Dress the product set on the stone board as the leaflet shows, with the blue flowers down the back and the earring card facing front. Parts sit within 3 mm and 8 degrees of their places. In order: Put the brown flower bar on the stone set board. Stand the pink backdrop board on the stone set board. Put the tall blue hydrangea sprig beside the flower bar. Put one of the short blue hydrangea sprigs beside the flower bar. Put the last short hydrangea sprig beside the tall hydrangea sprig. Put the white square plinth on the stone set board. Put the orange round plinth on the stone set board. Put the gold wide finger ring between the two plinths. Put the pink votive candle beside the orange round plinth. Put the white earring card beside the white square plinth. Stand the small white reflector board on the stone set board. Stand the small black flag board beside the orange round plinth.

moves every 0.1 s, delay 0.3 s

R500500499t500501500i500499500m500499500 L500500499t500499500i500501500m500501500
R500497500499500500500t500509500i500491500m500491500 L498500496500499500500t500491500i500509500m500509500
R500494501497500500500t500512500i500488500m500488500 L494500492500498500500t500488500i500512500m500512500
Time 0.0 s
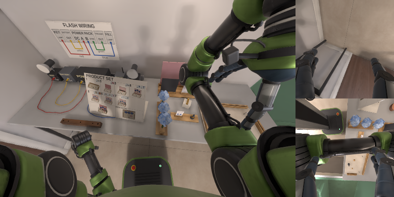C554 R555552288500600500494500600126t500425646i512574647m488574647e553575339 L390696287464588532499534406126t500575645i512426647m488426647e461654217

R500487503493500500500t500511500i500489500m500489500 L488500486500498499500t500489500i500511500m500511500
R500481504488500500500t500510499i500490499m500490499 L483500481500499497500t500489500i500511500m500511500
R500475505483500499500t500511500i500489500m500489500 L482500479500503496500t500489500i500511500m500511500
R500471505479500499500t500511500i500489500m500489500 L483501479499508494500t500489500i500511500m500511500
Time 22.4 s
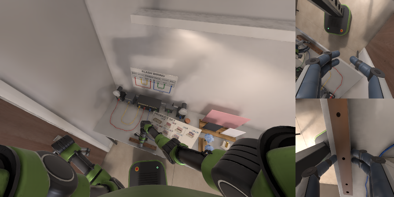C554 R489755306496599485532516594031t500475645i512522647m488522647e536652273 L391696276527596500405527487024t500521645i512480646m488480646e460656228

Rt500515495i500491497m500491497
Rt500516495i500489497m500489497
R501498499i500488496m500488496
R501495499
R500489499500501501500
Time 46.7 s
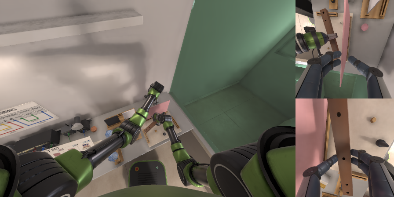C554 R523734353495599509558510419027t500476645i512521646m488521646e553658251 L515686378507599488461514591017t500518645i512483646m488484646e475635293

R509511513500513500500
R506506507501508500500
R503502503
hold
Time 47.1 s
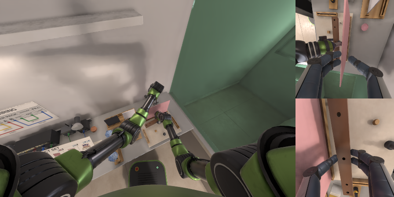C554 R527739359495599510544511411027t500476645i512521646m488521646e552657257 L515686378507599488461514591017t500518645i512483646m488484646e475635292

hold
hold
R499499499
hold
hold
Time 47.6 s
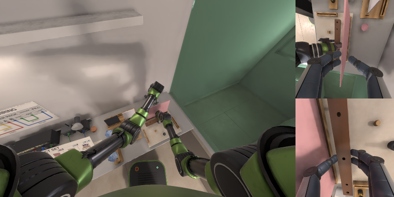C554 R528740360496599511541511409027t500476645i512521646m488521646e552657257 L515686378507599488461514591017t500518645i512483646m488484646e475635293

hold
R498500500
R497501501
R496502503500500501500
R495502503
R496503503
R498505501
R499506500
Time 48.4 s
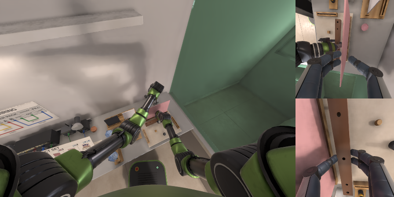C554 R527741361495599510541512409027t500476645i512521646m488521646e552657259 L515686378507599488461514591017t500518645i512483646m488484646e475635293

R499507499
R499507499
R499506499
R500506499
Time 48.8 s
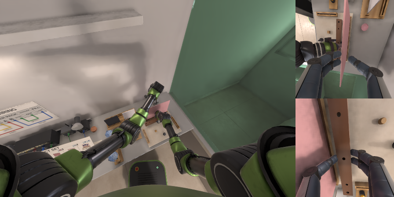C554 R526743361495599510541512409027t500476645i512521646m488521646e552657260 L515686378507599488461514591017t500518645i512483646m488484646e475635292

R500506499
R500506499
R499507499
R499507499
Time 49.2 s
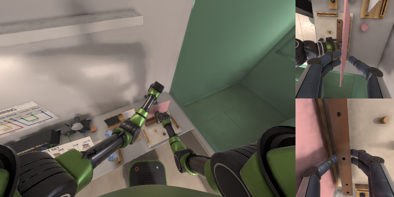C554 R526745361495599510541512409027t500476645i512521646m488521646e551657261 L515686378507599488461514591017t500518645i512483646m488484646e475635293

R499506499
R499507498
R500506499
R500507499
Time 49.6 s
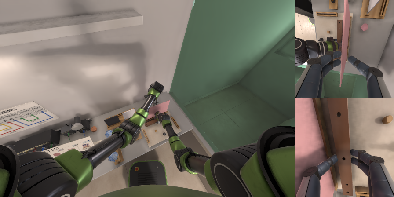C554 R526747361495599510540512409027t500476645i512521646m488521646e551656263 L515686378507599488461514591017t500518645i512483646m488484646e475635293

R500506499
R499504499
hold
hold
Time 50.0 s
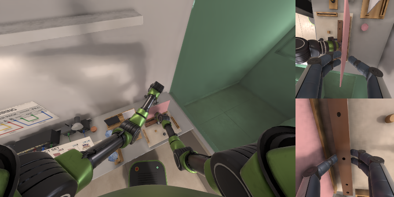C554 R526750361495599510541512409027t500476645i512521646m488521646e551656264 L515686378507599488461514591017t500518645i512483646m488484646e475635293

hold
R499499500
hold
hold
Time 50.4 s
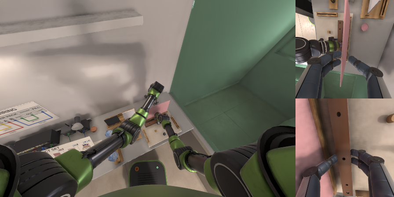C554 R526750362495599511541512409027t500477645i512521646m488521646e551656265 L515686378507599488461514591017t500518645i512483646m488484646e475635293

hold
hold
hold
R499499499
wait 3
Rt500508498i500492498m500492498 Lt500506500i500494500m500494500
Rt500502500i500498500m500498500
Rt500499500i500501500m500501500
Rt500498500i500502500m500502500
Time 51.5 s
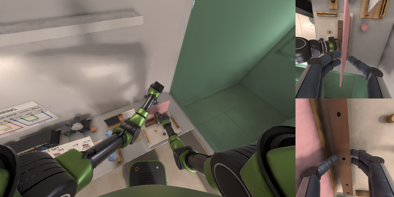C554 R526750362495599510541512409027t500477645i512521647m488521647e551656264 L515686378507599488461514591019t500519646i512482646m488483646e475635293

Rt500497500i500503500m500503500
Rt500496500i500504500m500504500
Rt500497500
R500499499t500499500i500503500m500503500
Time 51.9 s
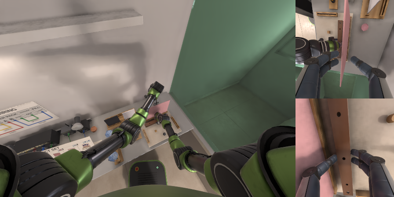C554 R526750362495599510541512409033t500474645i512523647m488523647e551656265 L515686378507599488461514591028t500523646i512478646m488478646e475635293

hold
hold
L498499498
R500497498t500499500 L493498496501500500500
R499494498 L488496493502500500500
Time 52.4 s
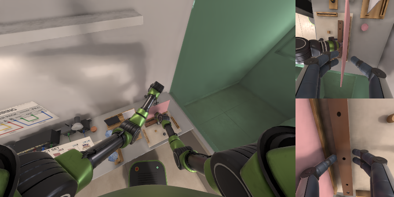C554 R526750362495599510541512409039t500471645i512527647m488527647e551656264 L515686378507599488461514591029t500524646i512478646m488478646e475635293

R499487497501499500500 L481495490504500500500
R497479495502498500500 L478494488505500500500
R495472492504495500500 L478494488
R492469488506492500500 L482495489503500500500
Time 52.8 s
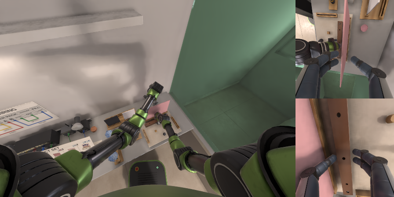C554 R526749361495599511541512409040t500471645i512527647m488527647e551656263 L513685376507599490461512591029t500524646i512478646m488478646e473637290

R487469485509488500500 L488497493502500500500
R482470483511484500500
R478470482513481500500 L497499498
R475470483514479501500
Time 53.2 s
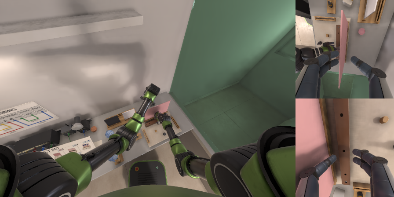C554 R524740359494599516547517413040t500471645i512527647m488527647e553658255 L507683374507600494461508592029t500524646i512478646m488478646e470642285

R474469484515479501500
R472468485516479501500
R471467486516479501500
R471467487516479500500
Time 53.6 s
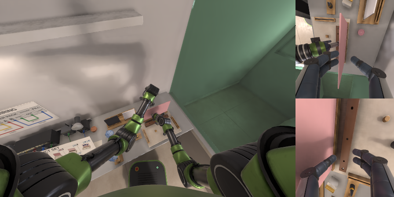C554 R517731354489595528564528428040t500471645i512527647m488527647e555658245 L506683373507600495461508592029t500524646i512478646m488478646e469642285

R471468488516479500500
R471469489516479500500
R471469489516479501500
R471470488516479501500
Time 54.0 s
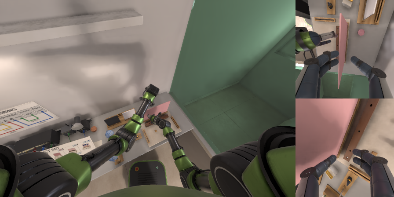C554 R507720350481589542579539453040t500471645i512527647m488527647e557658239 L506683373507600494461508592029t500524646i512478646m488478646e469642285

R472471488517479501500
R472471488518479501500
R471471487518480501500
R472473486517481500500
